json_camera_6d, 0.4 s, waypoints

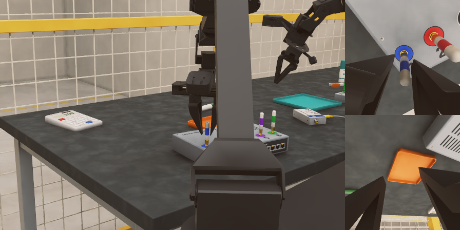R 279 -100 1216, -44 80 41, -31 29 -90, 36. L 75 33 1012, -1 97 25, 96 8 -25, 19. Camera 376, 2 -97 -26
{"right": {"position": [0.279, -0.100, 1.216], "rotation": [0.844, 0.522, -0.126, -0.313, 0.288, -0.905], "gripper": 0.036}, "left": {"position": [0.075, 0.033, 1.012], "rotation": [0.266, -0.233, 0.935, 0.964, 0.078, -0.255], "gripper": 0.019}}

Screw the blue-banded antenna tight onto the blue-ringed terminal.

{"right": {"position": [0.279, -0.100, 1.216], "rotation": [0.845, 0.521, -0.125, -0.312, 0.289, -0.905], "gripper": 0.036}, "left": {"position": [0.075, 0.033, 1.012], "rotation": [0.281, -0.232, 0.931, 0.959, 0.082, -0.270], "gripper": 0.013}}
